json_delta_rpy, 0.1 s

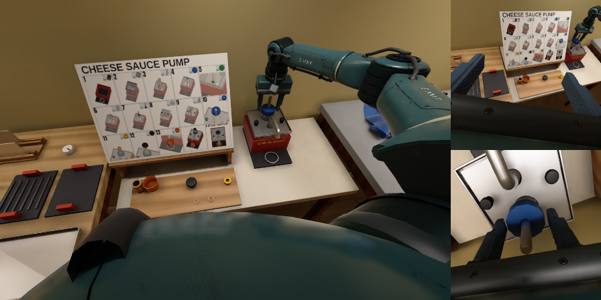R 553 -423 162, -1 0 -100, 42 91 0, 57. L 292 295 532, 72 -56 -40, -63 -78 -6, 110. Base. Head -25 52. Camera 98 -32 644, 56 -26 -79, -42 -91 0

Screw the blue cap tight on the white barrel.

{"right": {"position": {"x": 0.4, "y": 0.2, "z": 0.1}}}
